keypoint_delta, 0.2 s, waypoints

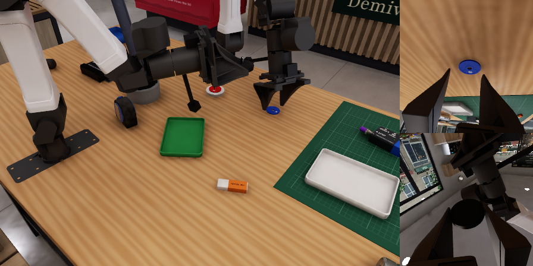R 88 313 607, 98 -12 19, -18 4 98, 55. L 199 458 678, 14 92 -36, 93 1 38, 54. Camera 482, 0 64 77, 100 0 0

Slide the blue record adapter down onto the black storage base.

R500500500498500510502499490 L502508501501499501501500501
